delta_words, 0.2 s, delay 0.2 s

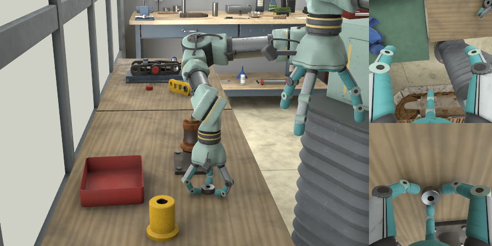R 65 598 1091, 0 100 0, -81 0 59, 45, tips 0 -31 133, 27 15 132, -26 15 132. L 239 275 795, 0 100 0, -46 0 89, 142, tips 0 82 147, 71 -41 147, -71 -41 147. Base. Camera 1448, 0 34 94, 100 0 0

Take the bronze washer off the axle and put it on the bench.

R up 57 open 1t500500500i500500500m500500500 L right 0 B500500500
